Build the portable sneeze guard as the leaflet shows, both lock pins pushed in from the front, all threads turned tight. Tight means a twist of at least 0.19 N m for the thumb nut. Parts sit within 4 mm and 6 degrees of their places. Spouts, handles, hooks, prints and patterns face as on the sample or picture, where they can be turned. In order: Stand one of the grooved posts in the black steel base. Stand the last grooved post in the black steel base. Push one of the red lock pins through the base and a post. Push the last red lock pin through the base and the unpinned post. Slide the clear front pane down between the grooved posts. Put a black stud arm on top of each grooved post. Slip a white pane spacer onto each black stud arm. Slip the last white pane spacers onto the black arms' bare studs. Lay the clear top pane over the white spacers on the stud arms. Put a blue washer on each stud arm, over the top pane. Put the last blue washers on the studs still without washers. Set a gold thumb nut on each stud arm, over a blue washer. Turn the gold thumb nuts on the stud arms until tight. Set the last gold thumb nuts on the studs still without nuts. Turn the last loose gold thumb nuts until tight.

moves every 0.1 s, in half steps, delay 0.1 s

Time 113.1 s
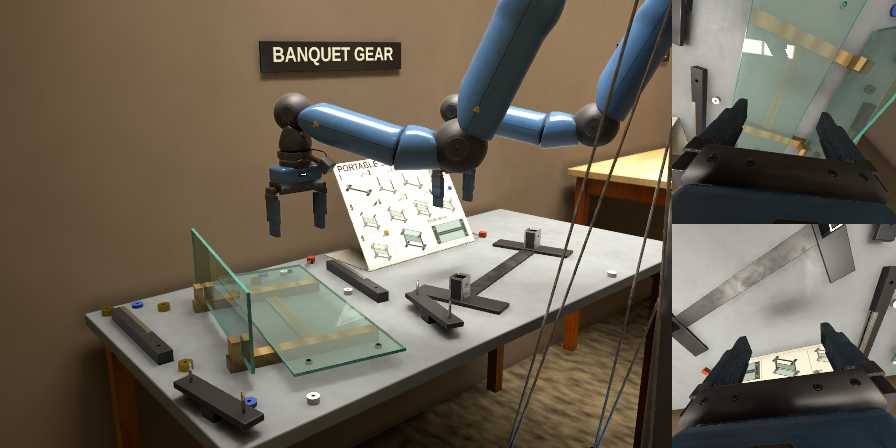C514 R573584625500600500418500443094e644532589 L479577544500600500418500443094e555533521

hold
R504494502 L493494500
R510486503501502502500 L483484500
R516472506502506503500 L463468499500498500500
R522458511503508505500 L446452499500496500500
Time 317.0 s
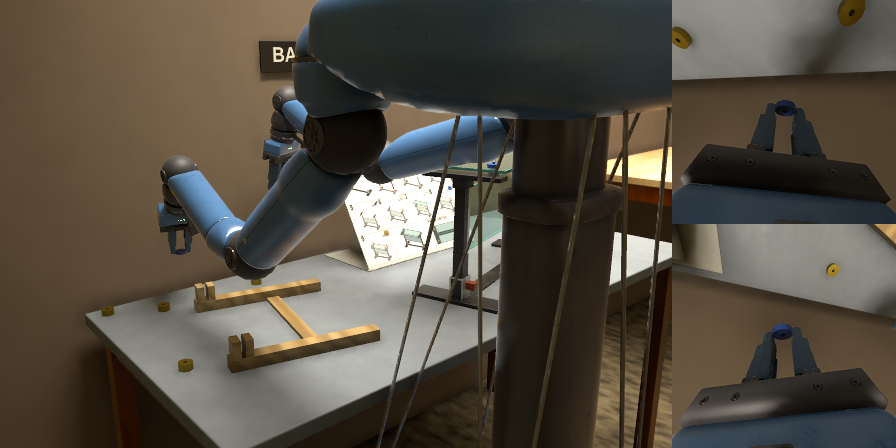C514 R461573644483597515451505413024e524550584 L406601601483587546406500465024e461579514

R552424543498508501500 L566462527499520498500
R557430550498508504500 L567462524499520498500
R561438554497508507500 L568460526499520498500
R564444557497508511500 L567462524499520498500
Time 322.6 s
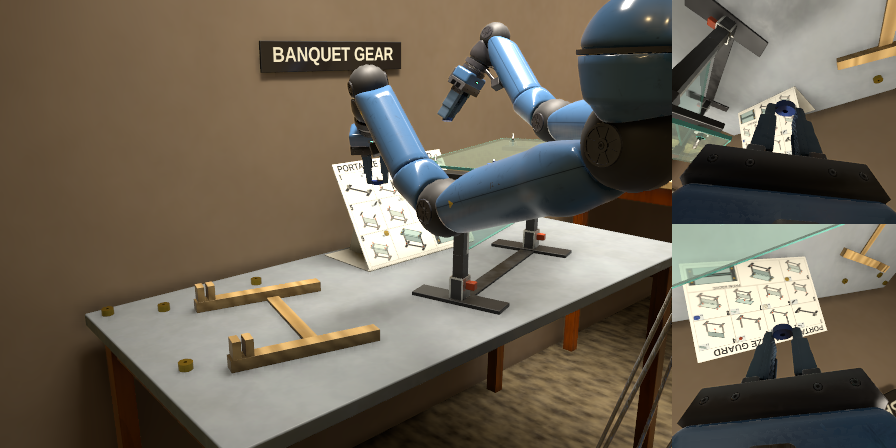C514 R572533659449586510441474423024e622530592 L522558578511588546401504517024e545555495

R595514553511526490500 L555450533492524501500
R595514553511528490500 L557452532496524499500
R595512553510528491500 L559456531497524499500
R596512551509526489500 L564464528500526500500
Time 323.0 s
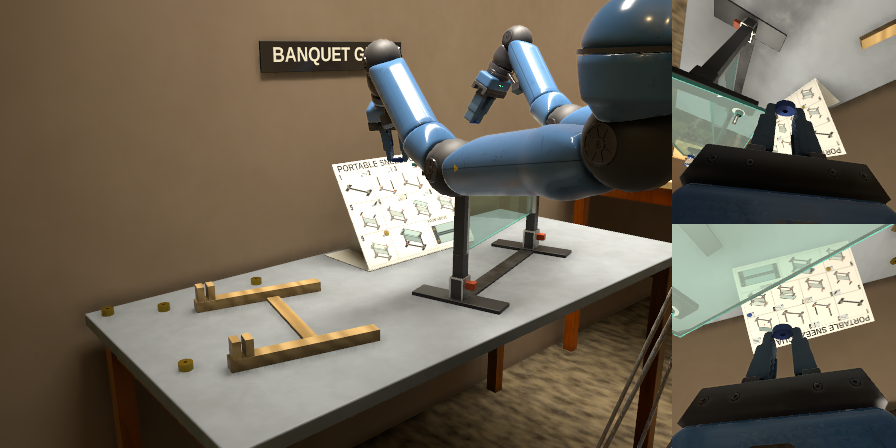C514 R595536673460587528424486437024e630533594 L536547586519591537407505537024e549540503

R596514551511526488500 L566472523504526501500
R594518549511526490500 L569486517510524499500
R588520545510526492500 L565498512514522498500
R567518533508520493500 L548504505512516498500
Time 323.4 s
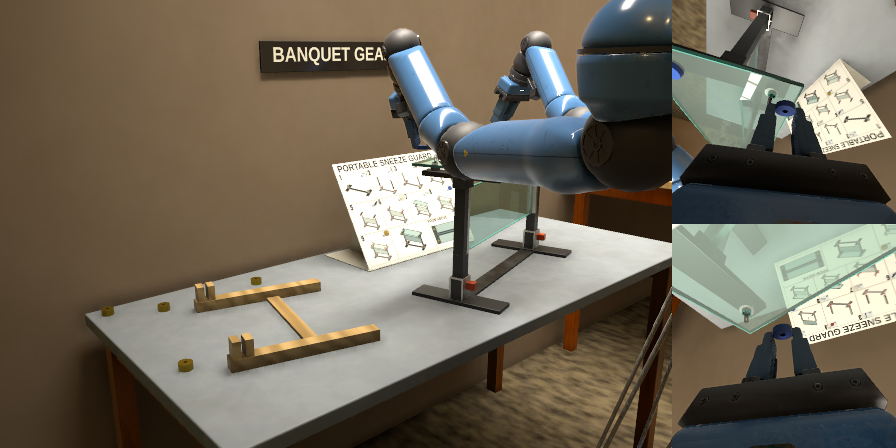C514 R616540684474587541412496453024e638534595 L551542591527589537416503554024e555533506

R542516520506512494500 L532504502510510499500
R520508508503506497500 L513504500
R505502503
L499500498
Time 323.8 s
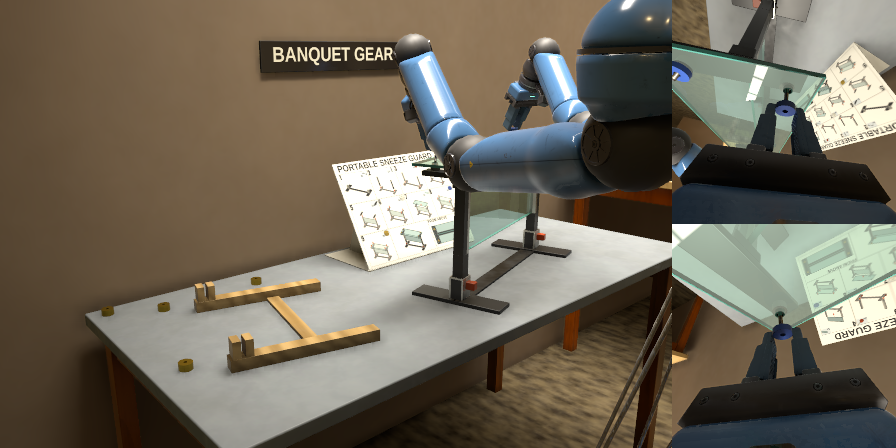C514 R625543688480587546408500460024e642537595 L556543592529587540419500559024e558539506

hold
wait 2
R499498498
R499498496
hold
